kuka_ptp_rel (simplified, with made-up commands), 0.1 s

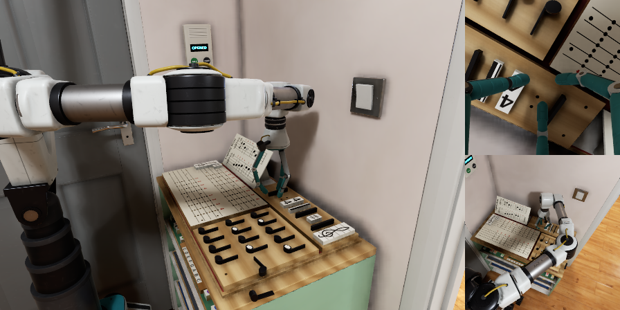R joints 95 33 -99 66 -86 82 120, 665 -165 847, -1 1 -100, -6 100 1, 39, tips 0 -26 200, 22 13 199, -22 13 200. Torso joints 299. Base. Camera 280 -841 1249, 33 88 -34, 93 -37 -5

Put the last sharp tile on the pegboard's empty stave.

PTP_REL {A1 -0.31, A2 0.71, A3 0.20, A4 -2.85, A5 0.12, A6 0.11, A7 -3.54}
GRIP(39.5)
